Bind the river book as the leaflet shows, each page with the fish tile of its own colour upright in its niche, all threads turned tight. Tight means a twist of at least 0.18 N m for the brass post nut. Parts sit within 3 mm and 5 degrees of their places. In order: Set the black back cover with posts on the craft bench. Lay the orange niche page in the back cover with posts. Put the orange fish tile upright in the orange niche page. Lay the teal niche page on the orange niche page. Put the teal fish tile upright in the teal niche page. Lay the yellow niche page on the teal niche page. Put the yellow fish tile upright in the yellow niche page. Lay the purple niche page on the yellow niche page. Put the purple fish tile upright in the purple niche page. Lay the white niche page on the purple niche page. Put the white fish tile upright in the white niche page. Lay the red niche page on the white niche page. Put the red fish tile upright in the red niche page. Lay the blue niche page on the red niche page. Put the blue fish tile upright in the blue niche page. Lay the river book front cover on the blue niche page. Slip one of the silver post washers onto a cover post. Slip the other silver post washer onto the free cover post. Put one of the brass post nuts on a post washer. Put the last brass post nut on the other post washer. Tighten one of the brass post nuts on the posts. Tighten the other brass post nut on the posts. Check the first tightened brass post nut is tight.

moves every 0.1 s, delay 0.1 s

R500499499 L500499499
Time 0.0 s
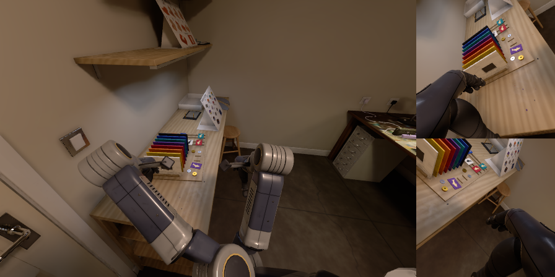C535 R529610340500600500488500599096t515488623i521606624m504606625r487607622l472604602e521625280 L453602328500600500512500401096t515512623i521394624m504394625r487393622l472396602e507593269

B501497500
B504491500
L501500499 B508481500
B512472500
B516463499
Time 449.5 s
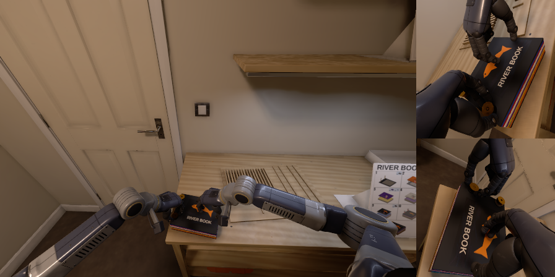C535 R501651331499600501411499546051t515514624i524580625m506581625r490540566l478539559e598601293 L466651328500600500430500429021t518472625i523435625m505436626r490457556l478458551e392613256

Lt497505500i500494500m501495500r500502503l500501501
Rm501502501 Li500497501r500502506l501502505
Lt498501500r500501505l500502504
Li500501500r500500503l501501506
Rm500501501 Lt499498500i500502500m500501500r500500502
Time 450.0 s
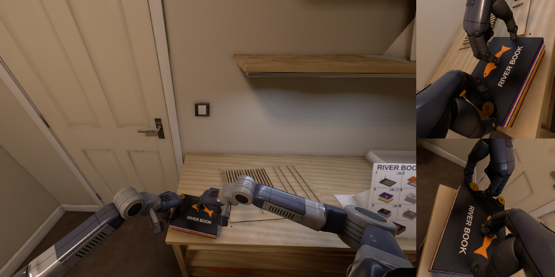C535 R501651331499600501411499546051t515514624i524580625m507580625r490540566l478539559e598601293 L466651328500600500430500429030t516476625i523431626m506431626r490459561l478460555e392613256

L500500500r500500502l501500504
Lr500500502l500500502
Rt500498500 Lr500500502
Lr500500502l500500501
hold
Lr500501501
Lt500494500i500506500m500506500r500501501
hold
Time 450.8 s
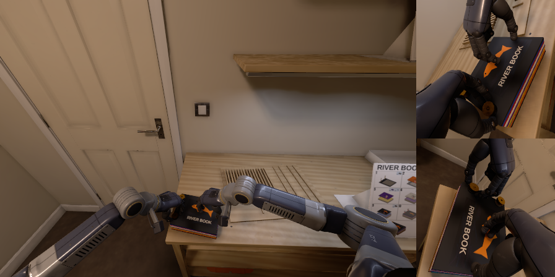C535 R501651331499600501411499546052t515513624i524580625m506580625r490540566l478539559e598601293 L465651328500600500430500429027t515474625i523432626m506432626r490460565l479461560e392613256

Lt500494500i500507500m500506500
Rm500501501 Lt500500499i500502499m500506499
Lt501491498i500506498m500504498
Rt500499501 Lt502480494i499511497m500508496r500500498l500500498
Lt503470489i498515495m499512494r500500497
Rm501500501 Lt504469487i497516494m499513493l501500497
Rt500499500 L500499500500503500500i497517494m499514494r500500497
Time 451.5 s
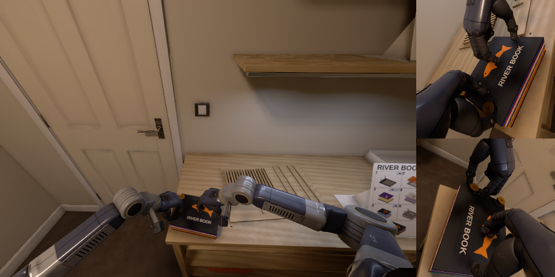C535 R501651331500600501411499546051t515514625i524580625m506580625r490540566l478539559e598601293 L465651328500600500430500429016t514469624i524438626m506438625r490460564l478461558e392613256

L500499500499513500500t505470488r500500497l501499498
L500499500500522500500l501500498
L500500500500526500500i497518493r500500497l500500498
L501500500500526500500e498486518
L501499500500526500500t499471488i496519493m501511495r500499497l500500498
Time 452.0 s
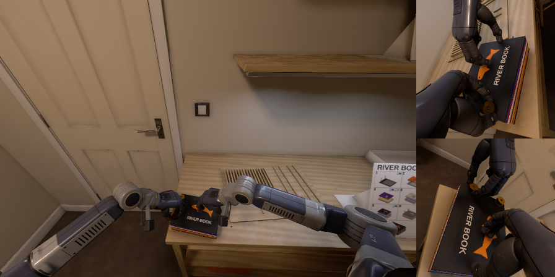C535 R501651331499600501411499546052t515513624i524580625m507580625r490540566l478539559e598601293 L465651328500600500410500455014t519468624i525437626m505441625r490460560l479460555e390607262

L501499500500524500500
Rt499500500 L501499499500515500500t495472488l500499498
hold
Rm500500501 Lt492472488m500508496r499499499
Rt499501500
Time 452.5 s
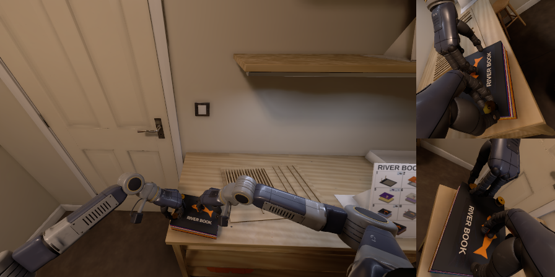C535 R501651331499600501411499546052t515513624i524580625m507580625r490540566l478539559e598601293 L465651328500600500402500481013t523468624i525437626m506442624r491459557l479459552e392604267

L501499498500502500500t491472488l500499499
L501499498500509500500t490472488r500499499
L501499498500514500500
L501499498500510500500t489472488r500498499
L501499497500504500500
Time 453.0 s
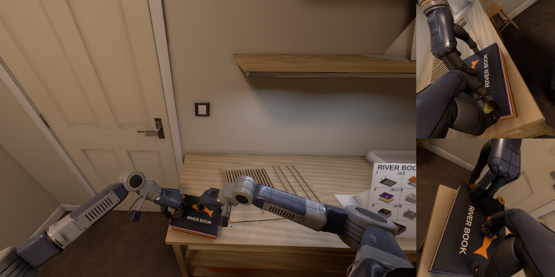C535 R501651331499600501411499546052t515513624i524580625m506580625r490540566l478539559e598601293 L465651328500600500400500494013t523468624i524436626m505443624r490458556l478458551e393604269

Lt487472487
Rt499502500
Lt491480493i498515495m500505498
Lt497494499i499504499m500501500
Lt500501500i500499500m500499500
Rt499502500 Lt500502500i499498500m500498500
Rt499503501 Lt499503500i500497500m500496500
Lt499504500i500496500m500494500
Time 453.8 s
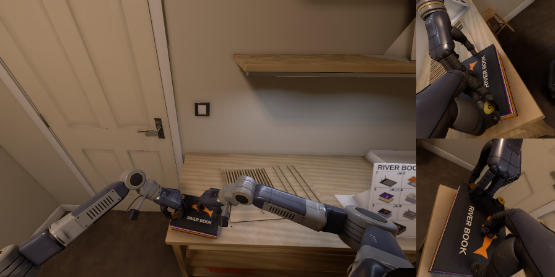C535 R501651331499600501411499546052t515513624i524580625m506580625r490540566l478539559e598601293 L465650328500600500400500495018t523470624i524434627m504441625r490457556l478458551e393604269

Lt495507500i500495499m501489500r500500503l500500503
Rm500499500 Lt494505500i499497499m501489500r500502506l500501504
Lt494503500i499499499m502494500r500504505l501503504
Li500501500r500502505l501502504
Lt498500500i500501500m501501501r500499503l500500503
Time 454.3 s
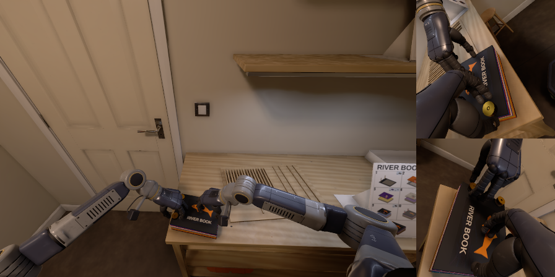C535 R501651331500600500411500546051t515514625i524580625m506581625r490540566l478539559e598601293 L465650328500600500400500496032t517476625i524429626m506429625r490460561l478460555e393604270

Lr500499503l500500503
Lr500500502
Rm500498500 Lm500501500
Rt500501499 Lr500501501l501500501
L500497500
L500488500r500500501
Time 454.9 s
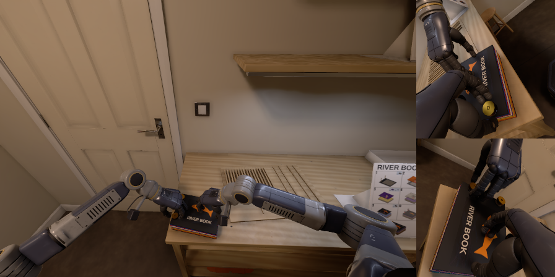C535 R501651331500600500411500546051t515514624i524580625m506580625r490540566l478539559e598601293 L465650328500600500400500496031t515477625i524430626m506430626r490460565l479461559e393604270

L501482500e496489505
L501487499e497491504
Ri499500501m500498501
hold
Rt501502501
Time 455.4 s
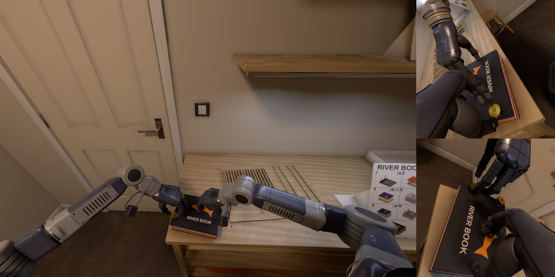C535 R501651331499600501411499545051t515513624i524579626m506580625r490540566l478539559e598601293 L465645328500600500400500496031t515477625i524430626m506430626r490460566l479461560e392601271

L501500502500498500500t500501500i500499500m500499500
L502500511500492500500
Rm501498500 L504499519500486500500
L505499522500483500500
L505499523500482500500
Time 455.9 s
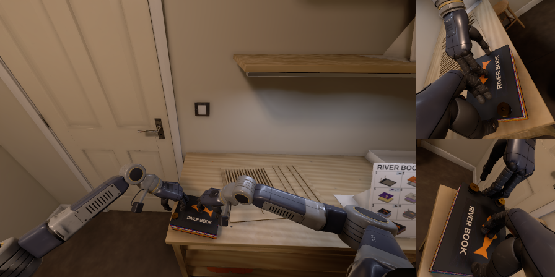C535 R501651331499600500411499545051t515514625i523579626m506580625r490540566l478539559e598601293 L467645335500600500403500478033t515477625i524429626m506429626r490460566l479461560e393601273

Rt501502500i500501499 L505499523500482500500
Rm500498500 L505500523501482500500e504496509
L505500522501482500500
L505499519500484500500
Ri500499500 L503499511500491500500
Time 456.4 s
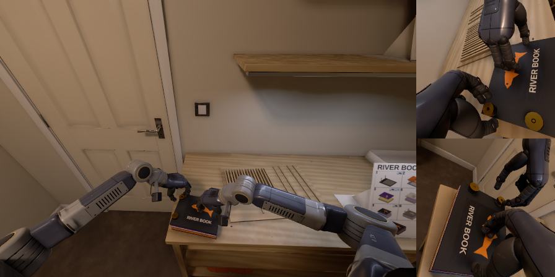C535 R501651331500600500411500545051t515514624i523580625m507579625r490540566l478539559e598601293 L469644347500600499415500447033t515477625i524429626m506429626r490460566l479461560e396599278

L501499504
hold
hold
L500505499t500499500i500501500m500501500
Rm499499501 L500510499
L500512499
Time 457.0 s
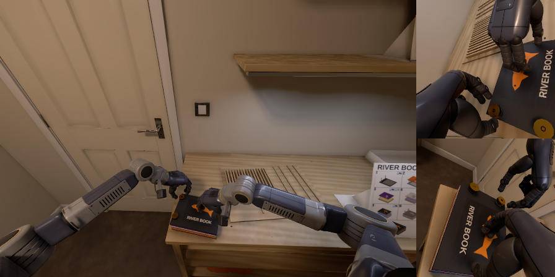C535 R501651331500600500411500545051t515514624i523579625m507580625r490540566l478539559e598601293 L469646348500600500417500445032t515477625i524430626m506430626r490460566l479461560e396600277

L501511499500497500500t500499500i500501500m500501500
L501507499500481501500t500494499i500503499m500503499r500500499e507521489
L501502499500464501500t500499500i500501500m500501500r500501500e514533483
L501500500500455500500t500495499i500503499m500503499r500500499
L500499500501452500500t500501500i500500501m500499500r500500501
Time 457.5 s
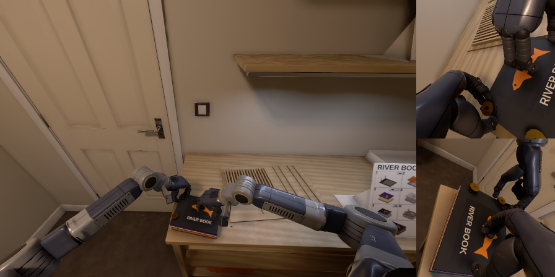C535 R501651331500600500411499545051t515514624i523579625m506579625r490540566l478539559e598601293 L470650348500600499442499419027t515474624i524432625m506432625r490460566l479461560e401612272

L501499500501451501500
L501499501500448501500i500499500m500499500
Rt502502501 L501499501500446501500t500499500i500502499m500502500e538508523
L500500500501445501500t500495499i500504499r500500499
L500500500501444501500t500499500i500501500m500501500r500500499e544497528
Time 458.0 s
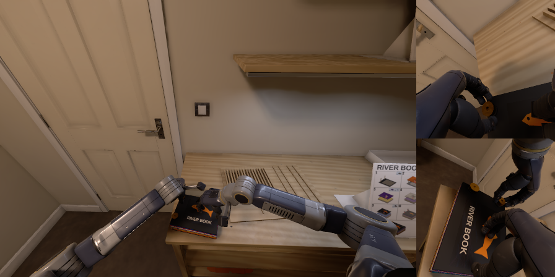C535 R501651331500600500411499545050t515514625i523579625m506580625r490540566l478539559e598601293 L470650349500600500534499406026t515473624i524433625m506433625r490460566l479461560e419619280

Rt502502500 L501500500500444501500t500498500m500501500
L501499500500462501500t501490498i499503499m500504498r500500498l500500498
Rm500499500 L501499499500505501500t502482495i499507498m499508497r500500497
L499499499500540500500t502481494i499509498m499510497l501500497e466504484
Rt502501500m500499500 L498499499500553500500m500510497r500500497
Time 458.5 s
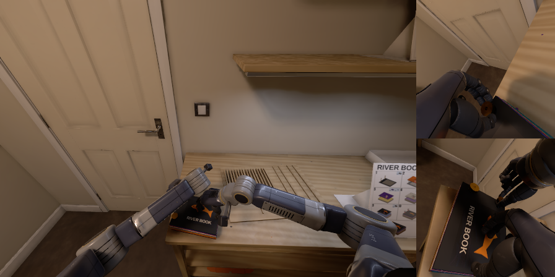C535 R500651331499600500411499545050t515515625i523579625m506580625r490540566l478539559e597601293 L470650348500600500571500430017t516468623i523437624m506435624r490460564l479461558e424618283

L498499500500555500500t499483494i499507498r500500497l501500498e456500474
L499499500500555500500l500500498
L499499500500554500500t497484494r500500497l500500498e462490481
L499499500500552499500t497485495i499505498m500507497l500500498
L499499500500550499500t496486496i499505499m500507498r500499497l500499498
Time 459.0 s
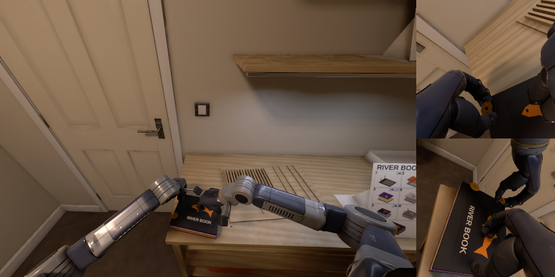C535 R501651331500600500411500545050t515514624i523579625m507580625r490540566l478539559e598601293 L470650348499600499477499403016t518468623i523438624m506436625r490460560l479461554e404615272

Rt502501500 L499499500500548499500t496487496i500504499m500506498l500499498
L498499501500546499500t497488496l500499498
Rt501501500 L498499502500546499500t497489497i500503499r499499499
Rm500500501 L499499502500547499500t497490497m499506498r499499499l500499499
L500499502500548499500t497491497
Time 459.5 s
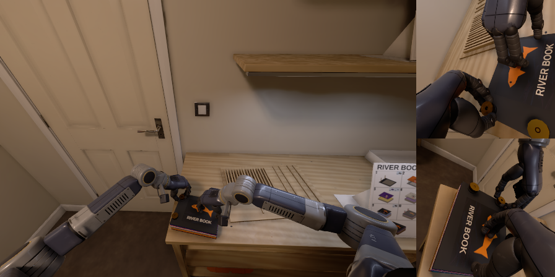C535 R501651331500600500411500545050t515514624i523579625m507580625r490540566l478539559e598601293 L469650348499600499410499457017t516468624i524437625m507435625r490459557l479459552e401605279

L500499502500551499500r500499499l500499499e525478536
Rm499500501 L500498502500544499500r500498499
L501498502500523499500
Rt501501501
Lt497488497i499505499m500507498
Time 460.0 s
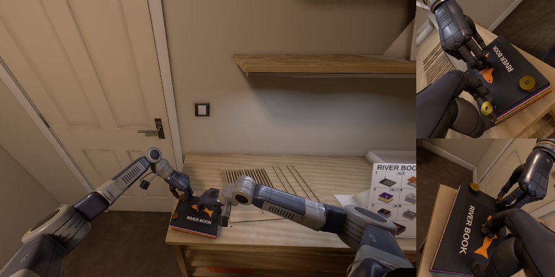C535 R501651331500600500411499545051t515514624i523579625m506580625r490540566l478539559e598601293 L469650348500600500403500523017t516469624i524437625m506436625r490457556l478458551e410599290

hold
Rm500500501 L501499501500490500500t498493498i499503499m500504498
Rt502500500 L501500501500468501500t500500499i500500499m500501500
R502508499500500500500 L500500500500453501500t500501500i500498500m500499500e473516468
L500500500501449500500t500502500i500497500m500498500e479519467
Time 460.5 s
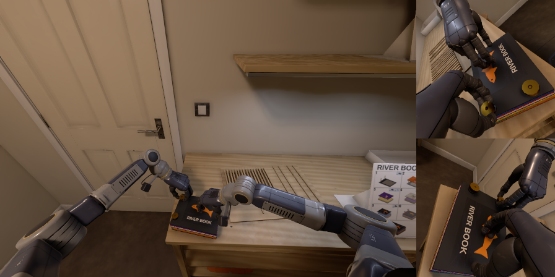C535 R501651331500600500411500545050t515514625i523579625m506580625r490540566l478539559e598601293 L469650348499600499400499492019t516470624i524437624m506435625r490457556l478458551e403603282

Rm500501501 L501500500501450500500e497533467
L501499500500451499500e508534473
L501499500500452499500m500499500
L501499500500452500500
Rm500501501 L501500499500451501500
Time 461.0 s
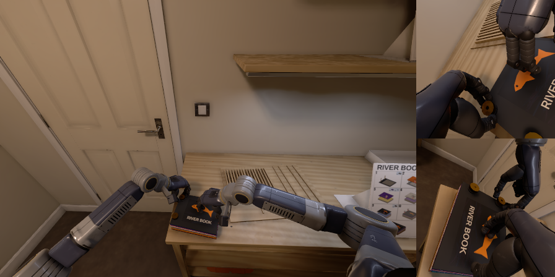C535 R501651331499600501411499545050t515514624i523579625m506579625r490540566l478539559e598601293 L469650348500600500447500415023t516471624i524434625m506433625r490457556l478458551e406618270

L501500500500449501500
L501500500500447501500t499502500i500499501m500501500r500502505l500502504
L501501500499446501500t499499500i500498501r500503510l501503509e537502525
Rm500502501 L500501500499445501500t500493499i499501500m500503499r500502508l501502507
R501508498 L500500500499445501500t501485496i499506498m500507497r500500502l501500502
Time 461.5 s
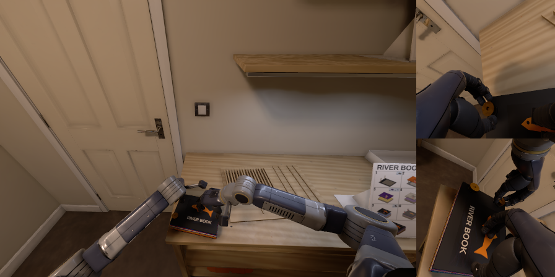C535 R501651331499600501411499545050t515514624i523579625m506579625r490540566l478539559e598601293 L470650349501600500542500409024t515473624i524433625m506433625r490460563l479461557e424622278

L501501499499446501500t503479493i499509497m500509496r500500497l501500497e543488529
L501500500500478502500r500500497l501500497
Rt501500501 L500500500500522502500t504481494i499507498m500506498r500500497l501500498
L498500500499547500500m500507498r500500497l500500498
L498500500499555500500l500500498e459506474
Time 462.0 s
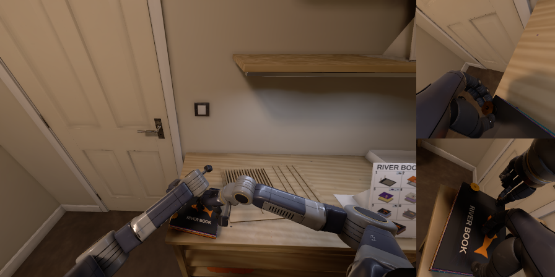C535 R501651331499600501411499545050t515515624i523579625m506580625r490540566l478539559e597601293 L469650348500600501566501425017t514469623i523436624m506437623r490459561l479461555e426622280

Rm501501501 L500500500499556501500t502482494r500499497l500500498
Rt501499500 L500500500500555500500e463496478
L500500500500555500500t500482494m500505498r500499498l500499498
L500500499500554500500
L501500499500552500500
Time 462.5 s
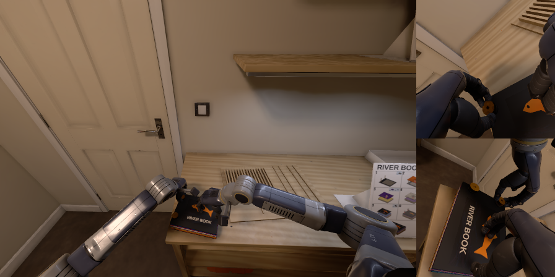C535 R501651331500600501411499545050t516514625i523579625m506579625r490540566l478539559e598601293 L469650348499600500470500405017t515469623i523436624m506438624r490459557l479460552e407618270

L500500499499549499500t501483495r499499499l500499499
Rm500503500 L500500500499548499500
Rm500503500 L500500500500549499500
Rm500503501 L501500499500550499500
Rt500499500 L501500499500552500500
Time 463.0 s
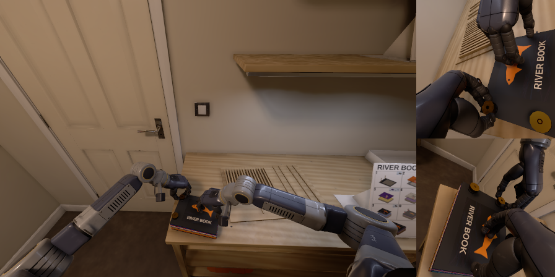C535 R501651331500600500411500545050t515514624i523579625m506580625r490540566l478539559e598601293 L469650349499600500405499468017t514468624i523435624m506437624r490458556l478459551e405608280

L501499499500548500500t501485495r500499499l500499500e524475537
L501499499500529499500
L501499498500510499500
Lt500486495
Rt500500501 Li500507498
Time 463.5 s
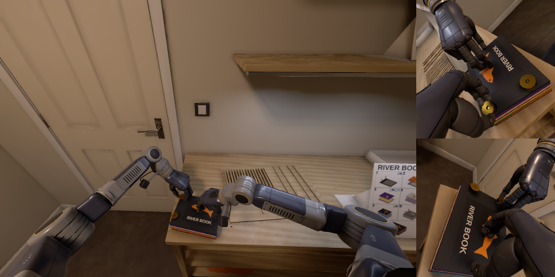C535 R501651331500600500411499545051t515514624i523579625m506579625r490540566l478539559e598601293 L469650348500600500403500523017t514468624i523435624m506437624r490457556l478458551e411601290

Rm500503502 L501499499500494501500t501490497i500505499m500504499
L500500499500475501500t501497500i500501500m500501500
Rm500504501 L500501499500455501500t501500500i499498500m500499500e476520468
L500500499501447500500t501502500i499497500m500498500
L501501499501447500500e491528465
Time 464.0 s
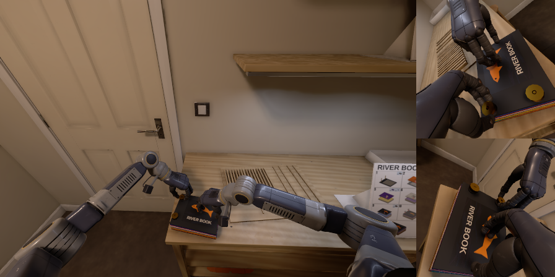C535 R501651331500600501411499545050t515514625i523579625m506580625r490540566l478539559e598601293 L469650348499600499402499478020t513470624i523435625m506435624r490457556l478458551e404608279

Rm501503501 L501500500501448500500
L500498501501449500500
L501498501501449500500i500502500
L501499500501448500500
Rt500498500 L501498500502447500500
